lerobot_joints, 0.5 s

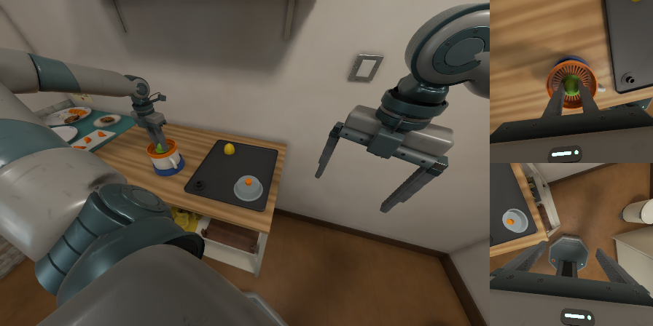R joints 106 13 -78 112 -69 98 -78, 440 30 291, 0 0 -100, 0 -100 0, 128. L joints 31 115 -56 101 109 -66 6, 307 732 122, 0 -1 -100, 29 -96 0, 34. Torso joints 633. Base. Camera 116 58 582, 54 48 -69, 66 -75 0
{"right_j1.pos": 106.1, "right_j2.pos": 12.9, "right_j3.pos": -78.1, "right_j4.pos": 111.7, "right_j5.pos": -69.5, "right_j6.pos": 98.1, "right_j7.pos": -78.1, "right_grip.pos": 100, "left_j1.pos": 31.1, "left_j2.pos": 115.0, "left_j3.pos": -55.6, "left_j4.pos": 100.5, "left_j5.pos": 108.9, "left_j6.pos": -65.8, "left_j7.pos": 5.6, "left_grip.pos": 26, "t1.pos": 632.6, "forward.pos": 0.0, "left.pos": 0.0, "turn_left.pos": 0.0}

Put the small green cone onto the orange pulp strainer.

{"right_j1.pos": 106.1, "right_j2.pos": 12.8, "right_j3.pos": -78.1, "right_j4.pos": 111.6, "right_j5.pos": -69.5, "right_j6.pos": 98.1, "right_j7.pos": -78.1, "right_grip.pos": 100, "left_j1.pos": 31.0, "left_j2.pos": 114.6, "left_j3.pos": -56.3, "left_j4.pos": 100.5, "left_j5.pos": 108.5, "left_j6.pos": -65.0, "left_j7.pos": 5.8, "left_grip.pos": 0, "t1.pos": 632.6, "forward.pos": 0.0, "left.pos": 0.0, "turn_left.pos": 0.0}
